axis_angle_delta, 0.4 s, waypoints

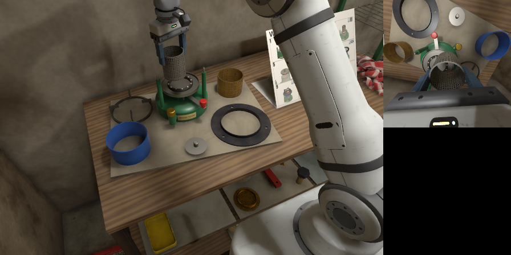R 673 139 275, 1 0 -100, -31 95 0, 75. Base. Camera -30 349 697, 65 -24 -72, -39 -92 -5

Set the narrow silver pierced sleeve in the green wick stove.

position: 5.3 -3.2 -2.4; rotation: -0.93 -0.37 0.02 0.4; gripper: 6.5
base: 0.0 0.0 0.0
